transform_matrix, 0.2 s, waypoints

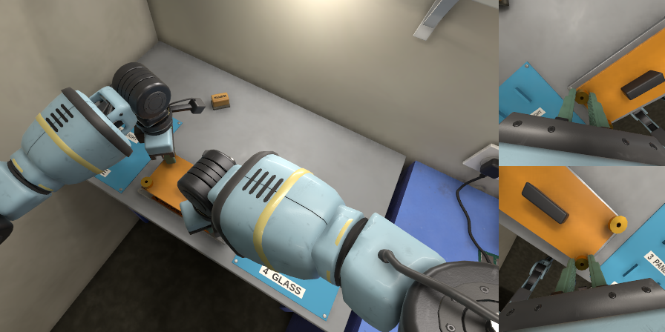R 437 -4 58, -1 1 -100, 70 -72 -1, 23. L 544 171 57, 1 -1 -100, -84 -55 0, 23. Base. Camera 309 -101 624, 44 14 -89, 39 -92 4
right matrix: 0.716 0.698 -0.011 0.437 0.698 -0.716 0.006 -0.004 -0.003 -0.012 -1.000 0.058; gripper: 0.023
left matrix: 0.547 -0.837 0.008 0.544 -0.837 -0.547 -0.008 0.171 0.012 -0.002 -1.000 0.057; gripper: 0.023
base: 0.000 0.000 0.000

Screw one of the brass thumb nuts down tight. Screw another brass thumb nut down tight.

right matrix: 0.961 0.275 -0.013 0.437 0.275 -0.961 0.003 -0.005 -0.012 -0.006 -1.000 0.057; gripper: 0.010
left matrix: 0.085 -0.996 0.009 0.544 -0.996 -0.085 -0.004 0.171 0.005 -0.009 -1.000 0.057; gripper: 0.010
